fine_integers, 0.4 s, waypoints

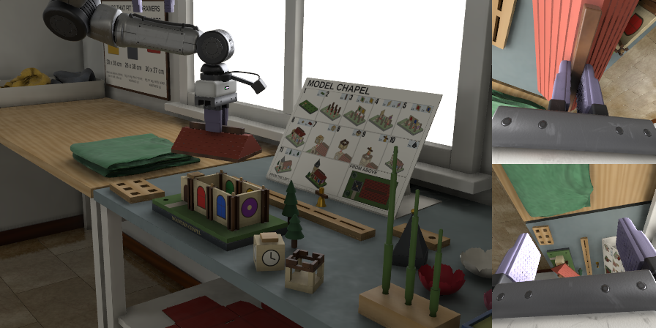R 640 -200 447, 0 0 -100, 0 -100 0, 94. L 103 -49 197, 1 0 -100, -38 92 0, 12. Base. Camera -979 705 459, 76 -59 -26, -61 -79 1
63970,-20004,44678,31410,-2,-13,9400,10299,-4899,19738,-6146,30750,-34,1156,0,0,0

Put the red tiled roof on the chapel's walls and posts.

63985,-20008,44716,31411,-1,0,9400,1889,-1085,20393,-840,31390,20,0,4,3,0
